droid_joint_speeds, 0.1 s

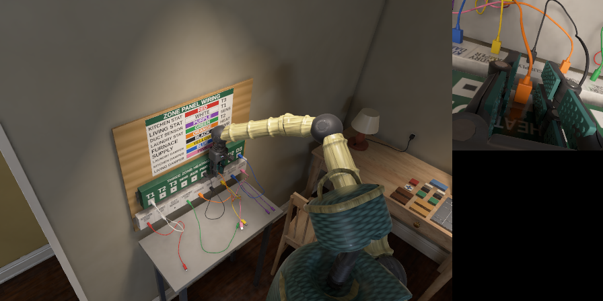R joints 123 6 43 79 -44 -61 26, 852 56 265, 4 3 -100, -36 93 1, 28. Torso joints 676. Camera -235 454 1332, 72 -29 -63, -34 -94 5

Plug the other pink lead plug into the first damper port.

[0.14, 0.05, 0.00, 0.14, 0.04, -0.02, 0.03, 0.75, 0.001]
